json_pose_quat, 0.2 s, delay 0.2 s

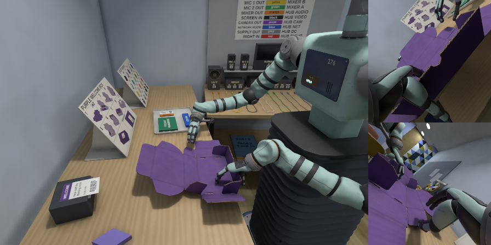R 495 -166 51, 24 57 -79, 31 72 62, 36, tips 13 15 104, 18 64 105, 3 64 105. L 378 65 8, 13 -2 -99, -98 18 -13, 81, tips 13 11 103, 18 -89 104, 3 -89 105. Base. Camera 601 625 590, -8 -87 -48, -100 10 -2
{"right": {"position": [0.495, -0.166, 0.051], "rotation": [0.063, 0.190, 0.926, 0.320], "gripper": 0.036, "thumb": [0.013, 0.015, 0.104], "index": [0.018, 0.064, 0.105], "middle": [0.003, 0.064, 0.105]}, "left": {"position": [0.378, 0.065, 0.008], "rotation": [0.042, -0.638, 0.767, -0.050], "gripper": 0.081, "thumb": [0.013, 0.011, 0.103], "index": [0.018, -0.089, 0.104], "middle": [0.003, -0.089, 0.105]}, "base": [0.000, 0.000, 0.000]}

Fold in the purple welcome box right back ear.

{"right": {"position": [0.526, -0.141, 0.034], "rotation": [0.066, 0.184, 0.921, 0.337], "index": [0.018, 0.063, 0.106]}, "left": {"position": [0.377, 0.066, 0.003], "rotation": [0.034, -0.639, 0.768, -0.042], "thumb": [0.012, 0.010, 0.103], "middle": [0.003, -0.081, 0.107]}}
